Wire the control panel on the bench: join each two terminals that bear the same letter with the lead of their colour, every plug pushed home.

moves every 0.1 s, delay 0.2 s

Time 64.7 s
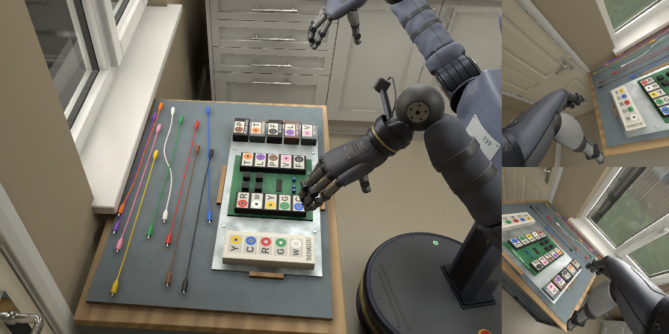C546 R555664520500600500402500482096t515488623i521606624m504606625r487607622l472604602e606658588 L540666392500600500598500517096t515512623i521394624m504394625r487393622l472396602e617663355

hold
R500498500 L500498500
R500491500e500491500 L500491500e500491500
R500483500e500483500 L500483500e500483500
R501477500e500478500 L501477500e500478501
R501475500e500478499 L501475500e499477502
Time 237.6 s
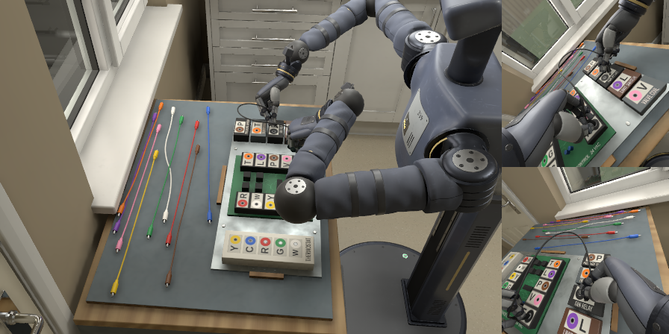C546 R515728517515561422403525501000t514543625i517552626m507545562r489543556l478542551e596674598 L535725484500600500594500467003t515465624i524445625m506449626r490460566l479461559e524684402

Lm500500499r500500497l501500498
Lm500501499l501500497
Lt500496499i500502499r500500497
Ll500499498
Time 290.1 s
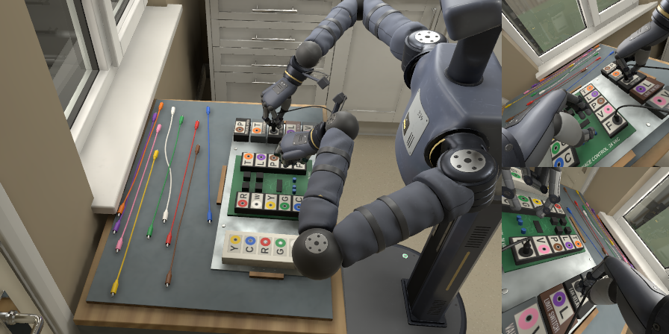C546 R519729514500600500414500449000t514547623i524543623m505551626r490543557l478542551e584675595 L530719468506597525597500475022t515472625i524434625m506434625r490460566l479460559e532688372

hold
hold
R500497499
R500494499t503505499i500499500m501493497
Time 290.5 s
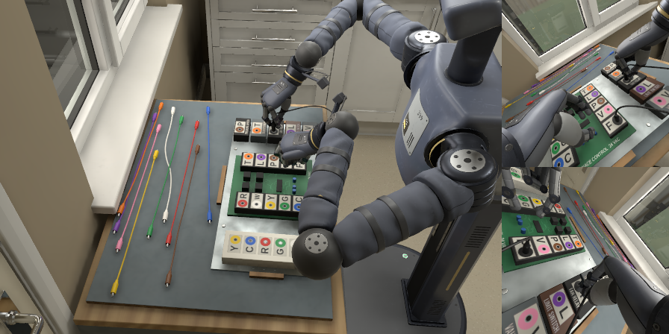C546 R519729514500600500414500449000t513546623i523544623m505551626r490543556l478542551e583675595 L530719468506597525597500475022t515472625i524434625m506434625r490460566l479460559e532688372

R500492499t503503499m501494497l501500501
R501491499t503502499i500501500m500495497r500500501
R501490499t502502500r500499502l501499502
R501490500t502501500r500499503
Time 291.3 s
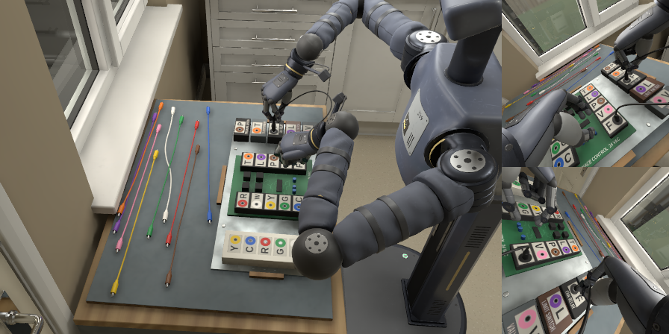C546 R519722514500600500414500449000t513545623i523545624m506552627r490542559l478540553e583673595 L530719468506597525597500475022t515472625i524434625m506434625r490460566l479460559e532687372

Rt502485501i501514501m500511498r500498506l501498504
Rt503485502i502518502m500510499
Rt501492501i500512500l501499503
Ri500507500
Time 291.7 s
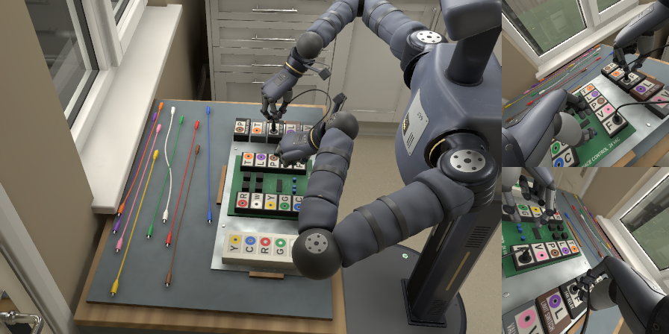C546 R519722514500600500414500449008t514535624i524554626m506560625r490540564l479539557e583672595 L530719468506597525597500475022t515472625i524434625m506434625r490460566l479460559e532688372

Rr500500501
Rl500500501
hold
hold
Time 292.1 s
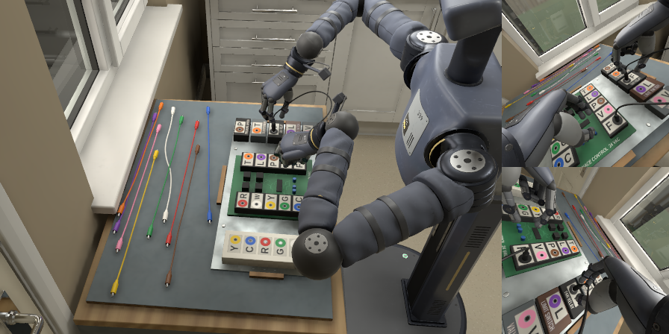C546 R519722514500600500414500449020t515529625i524564626m506564625r490540566l479539559e583672595 L530719468506597525597500475022t515472625i524434625m506434625r490460566l479460559e532688372

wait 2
R498500498
R495501497
R494502497
R495504498
R497505499
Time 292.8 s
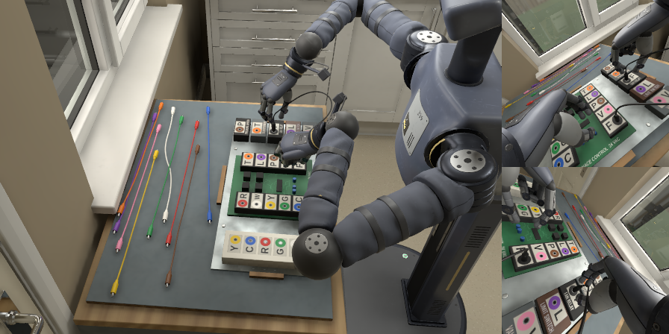C546 R518722513500600500414500449020t515529625i524564626m506564625r490540566l479539560e582672594 L530719468506597525597500475022t515472625i524434625m506434625r490460566l479460559e532688372

R500505499
R500504500
R500501500
hold
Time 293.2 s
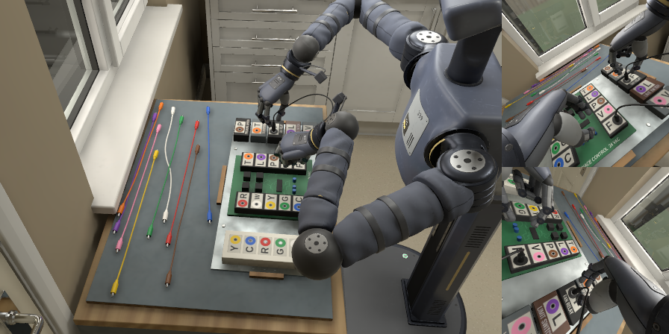C546 R517724513500600500414500449020t515529625i524564626m506564625r490540566l479539560e581673594 L530719468506597525597500475022t515472625i524434625m506434625r490460566l479460559e532688372

hold
hold
hold
hold
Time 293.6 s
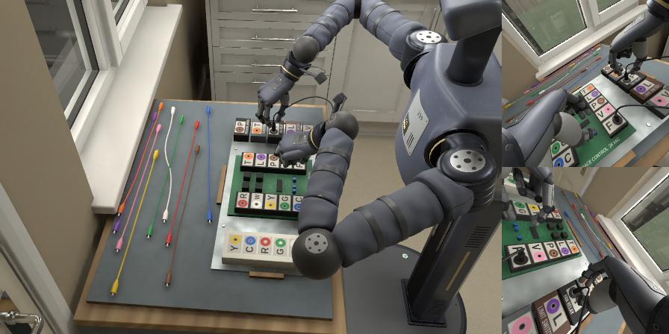C546 R517724513500600500414500449020t515529625i524564626m506564625r490540566l479539560e581673594 L530719468506597525597500475022t515472625i524434625m506434625r490460566l479460559e532688372

R502500500
R504500499t500505500i500495500m500496500
Rt500506500i500494500
R501500500t500506500i500494500m500495500
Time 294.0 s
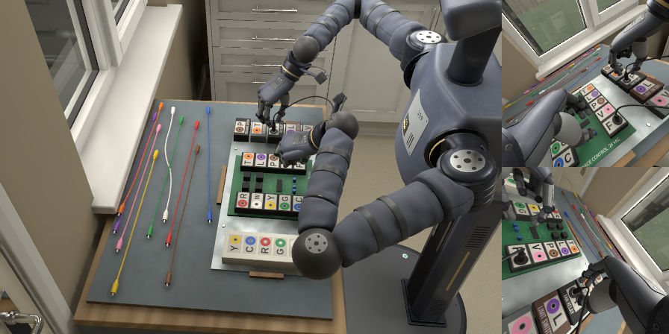C546 R517724513500600500414500449020t515529625i524564626m506564625r490540566l479539560e581673594 L530719468506597525597500475022t515472625i524434625m506434625r490460566l479460559e532688372

Rt500506500i500494500m500495500
Rt500505500i500494500m500495500
Rt500505499i500493499m500495500
Rt500506500i500493499m500501500
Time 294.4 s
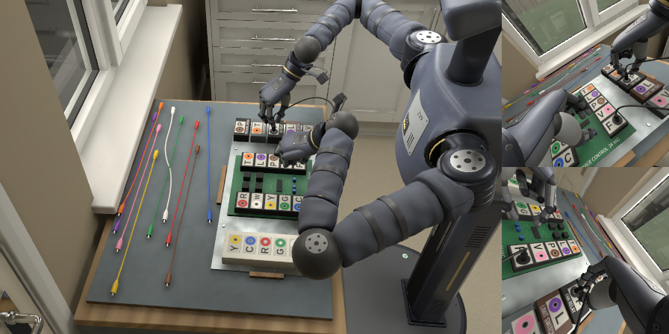C546 R517724513500600500414500449006t515536625i524557626m506558625r490540566l479539560e581673594 L530719468506597525597500475022t515472625i524434625m506434625r490460566l479460559e532688372

Rt500503500i499494499m500501500
Rt500505498i499497499m500496499
Rt502515493i497493497m500490496r500501498l500501498
Rt503524489i497490495m499485493r500500497l501500497
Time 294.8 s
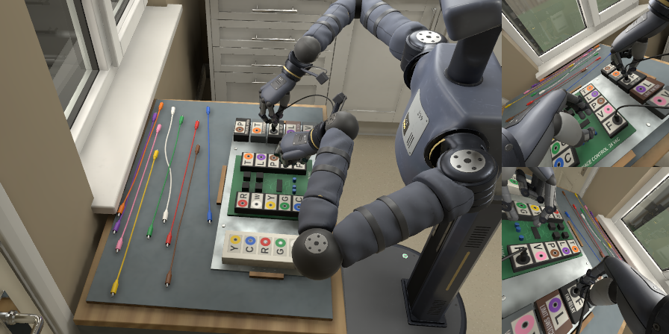C546 R517724513500600500414500449000t515541625i524550626m506557626r490540566l479539560e581673594 L530719468506597525597500475022t515472625i524434625m506434625r490460566l479460559e532688372

Rt503520491i498495497m499487494r500500497l501500497
Rt504520491i498495497m499489495r500500497l501501497
Rt503510496i499499499m500496498r500500497l501500497
Rt503508497m500496498r500500497l500500498
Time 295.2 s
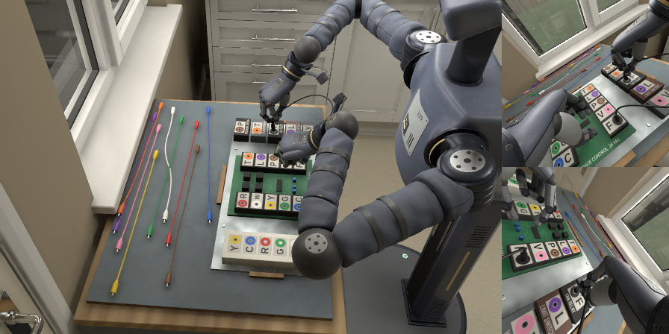C546 R518724513500600500414500449000t513546622i523544623m506550624r490540564l479539557e581673594 L530719468506597525597500475022t515472625i524434625m506434625r490460566l479460559e532688372

Ri499498499r500500497l500500498
Rl500501498
Rr500501497
Rl500501499
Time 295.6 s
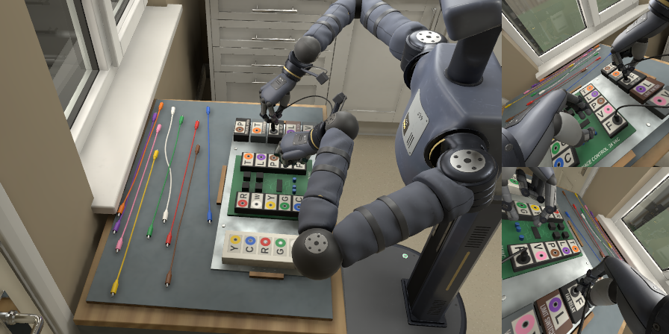C546 R518724513500600500414500449000t513547622i523546624m506553625r490540560l479539554e581673594 L530719468506597525597500475022t515472625i524434625m506434625r490460566l479460559e532688372

Rl500501499
Rt503506499i500498500m500495498r499501499
R500497500t502503499i500499500m500496498l500501499
R500495499t502502500i499500500m500497499r499502499
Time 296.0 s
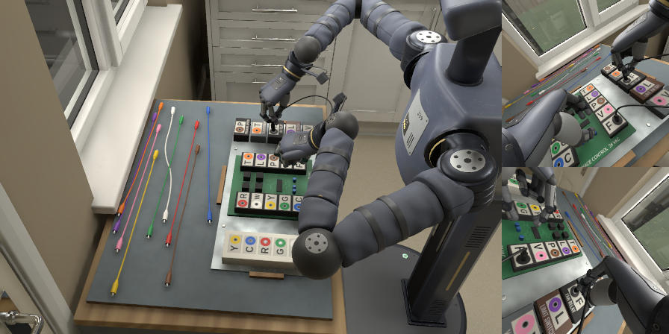C546 R518724513500600500414500449000t513547622i523546624m506553625r490541557l479541552e581673594 L530719468506597525597500475022t515472625i524434625m506434625r490460566l479460559e532688372

R499494499t502500500i499500500r500501500l500500501
R499495499t502499500i500501500m500498499r500500501
R499497500t502494501i501506501m500502499
Rt502487501i502514502m500508499r500498506l501498505
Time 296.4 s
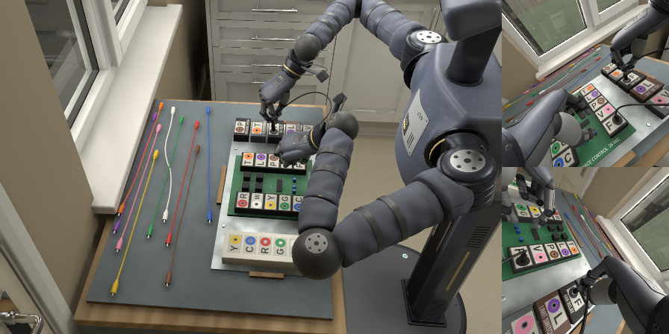C546 R517722513500600500414500449000t513546623i523547625m506553626r490542557l478541552e581672594 L530719468506597525597500475022t515472625i524434625m506434625r490460566l479460559e532688372

Rt502484501i502515501m500510500r500499505l500499504
Rt501487501i500513500l500499503
Rr500500502l500500502
Ri499503500r500500502
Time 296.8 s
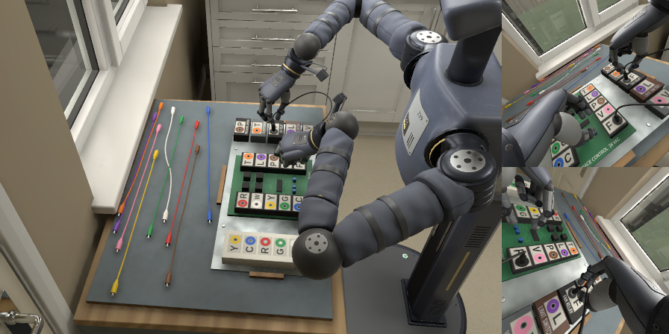C546 R517722513500600500414500449013t515533624i525560626m506562625r490541562l478540556e581672594 L530719468506597525597500475022t515472625i524434625m506434625r490460566l479460559e532688372

Rm500501500r500500502l500500502
Rr500500502
Rl501500501
R500501500l501500501
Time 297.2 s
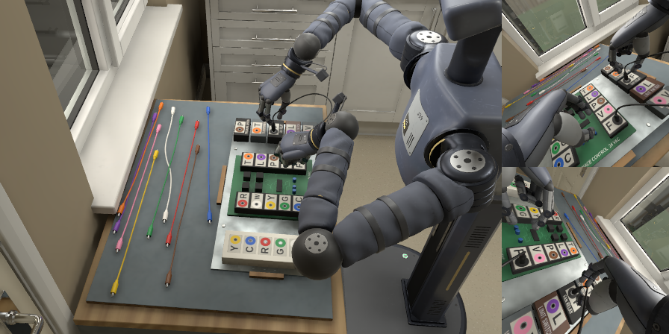C546 R517722513500600500414500449021t515529624i524565625m506564625r490541565l478540558e581672594 L530719468506597525597500475022t515472625i524434625m506434625r490460566l479460559e532688372

R499504500r500500501
R498506500
R499508500
R500507500
R500504500
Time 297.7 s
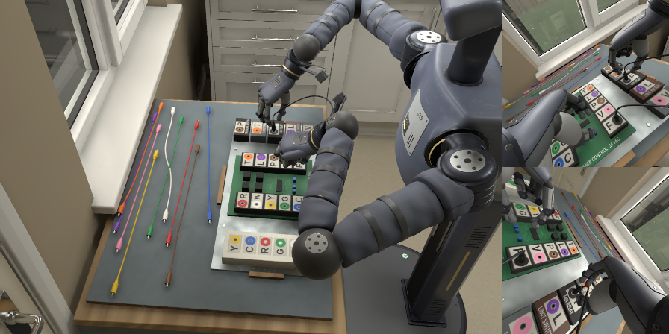C546 R517723513500600500414500449021t515529624i524565625m506565625r490541566l479540559e581673594 L530719468506597525597500475022t515472625i524434625m506434625r490460566l479460559e532688372

hold
hold
R499499499
R499499498t500504500i500496500m500496500
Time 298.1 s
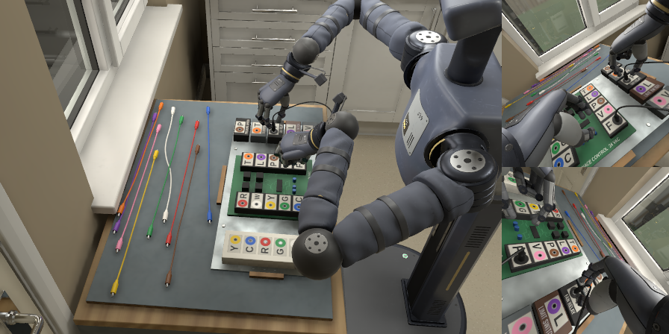C546 R517725513500600500414500449021t515529624i524565625m506565625r490541566l479540559e581674594 L530719468506597525597500475022t515472625i524434625m506434625r490460566l479460559e532688372

R499500499t500505500i500495500m500495500
Ri500495500m500495500
Rt500504500i500495500m500495500
Rt500504500i500495500m500495500
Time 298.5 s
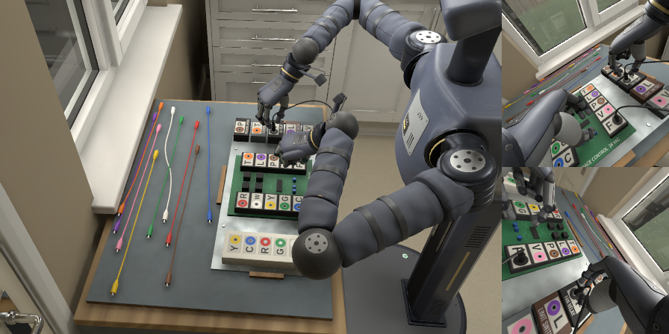C546 R516725512500600500414500449015t515532624i524562625m506561625r490541566l479540559e580674593 L530719468506597525597500475022t515472625i524434625m506434625r490460566l479460559e532688372

Rt500504500i500495500m500495500
Rt500499500i500494500m500495500
Rt500499500i500499500m500495500
Rm500495500
